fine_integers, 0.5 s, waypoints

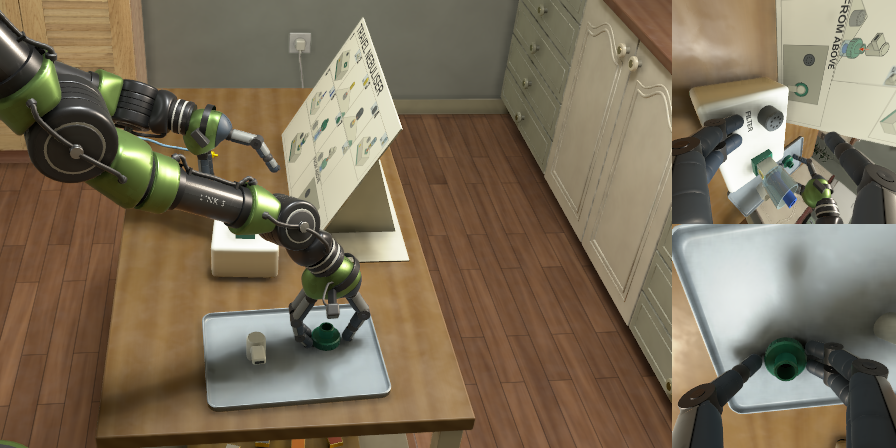R 592 -376 21, 0 0 -100, -86 50 0, 47, tips 0 -33 146, 12 32 147, -12 32 147. L 642 -69 121, 40 -56 -73, 59 -45 67, 89, tips 0 54 146, 12 -51 146, -12 -54 146. Base. Camera -55 -1148 980, 52 62 -59, 79 -61 6
59156,-37585,2136,-15637,27244,30,4727,0,-3279,14576,1151,3162,14671,-1151,3154,14666,64162,-6852,12074,21848,9786,1964,8939,0,5400,14572,1152,-5145,14636,-1152,-5354,14637,0,0,0

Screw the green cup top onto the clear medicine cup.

59193,-37567,2040,-15630,27250,33,2569,0,-2547,14577,1152,2641,14636,-1151,2612,14671,63827,-6527,11347,21880,9759,1957,10408,0,5369,14499,1152,-8192,13935,-1152,-5357,14641,1,2,0
